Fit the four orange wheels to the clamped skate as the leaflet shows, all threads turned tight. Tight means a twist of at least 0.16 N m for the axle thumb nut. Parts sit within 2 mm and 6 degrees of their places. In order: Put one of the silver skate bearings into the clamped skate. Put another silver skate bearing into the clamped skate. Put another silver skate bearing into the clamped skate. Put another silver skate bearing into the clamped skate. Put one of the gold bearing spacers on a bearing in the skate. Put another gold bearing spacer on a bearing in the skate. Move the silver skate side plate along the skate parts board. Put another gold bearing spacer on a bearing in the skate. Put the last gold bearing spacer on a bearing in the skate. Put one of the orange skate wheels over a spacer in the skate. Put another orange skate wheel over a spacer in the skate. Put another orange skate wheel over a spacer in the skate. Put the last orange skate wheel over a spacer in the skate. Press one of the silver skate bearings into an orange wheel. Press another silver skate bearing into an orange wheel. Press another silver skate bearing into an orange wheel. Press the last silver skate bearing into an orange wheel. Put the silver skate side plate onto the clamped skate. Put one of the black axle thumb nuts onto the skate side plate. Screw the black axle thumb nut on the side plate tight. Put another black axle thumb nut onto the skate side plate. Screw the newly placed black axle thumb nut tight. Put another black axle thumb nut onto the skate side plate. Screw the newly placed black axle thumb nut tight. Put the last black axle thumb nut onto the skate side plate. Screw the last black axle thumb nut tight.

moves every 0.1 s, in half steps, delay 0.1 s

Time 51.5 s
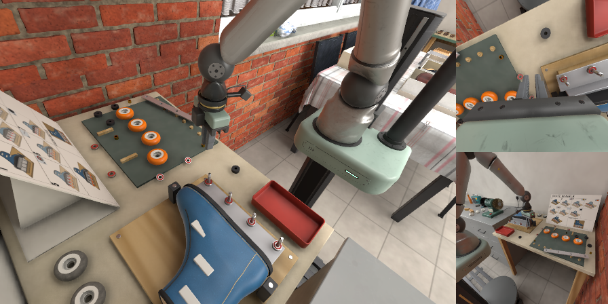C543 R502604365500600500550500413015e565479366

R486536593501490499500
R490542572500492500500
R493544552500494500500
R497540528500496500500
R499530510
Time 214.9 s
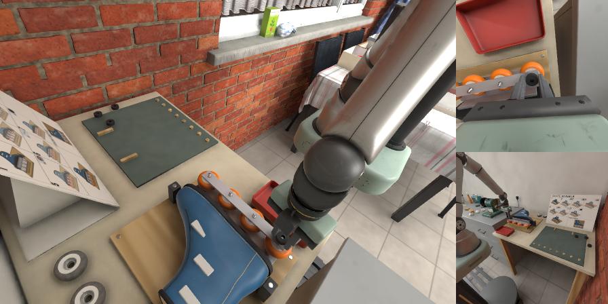C543 R546607298500600500552500415026e589481342

R500498500500602500500
R500498500500602500500
R500498500500602500500
R500498500500602500500
R500498500500602500500
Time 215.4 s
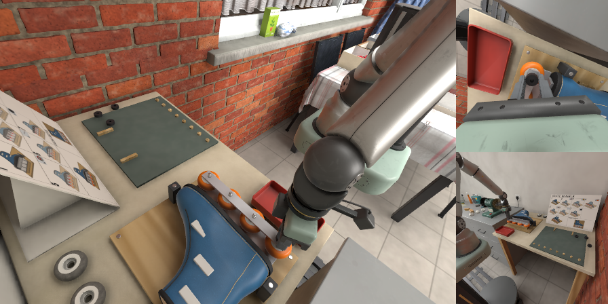C543 R546607298500600500459500409026e597483336

R500498500500604500500
R500498500500602500500e537518475
R500498500500602500500
R500498500500602500500
R500498500500604500500
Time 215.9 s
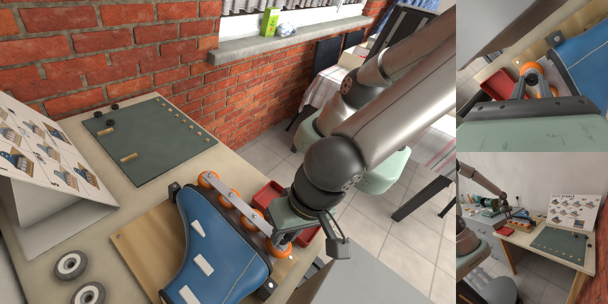C543 R546607298500600500402500483026e606487330

R500498500500604500500
R500498500500600500500
R500498500501586499500
R500498500500564500510
R500498500500512500509
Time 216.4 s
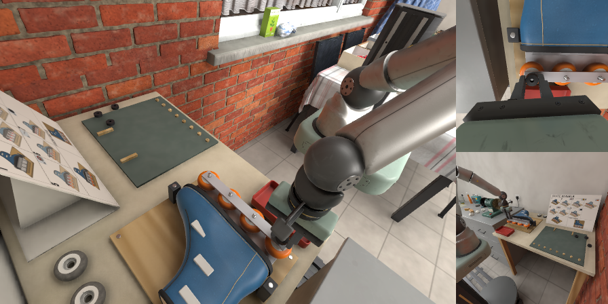C543 R546607298500600500427500569026e614493324

R500498500500458500500
R500500500500422500500
R500502500500404500500
R500500500500398500500e472480520
R500500500500396500500
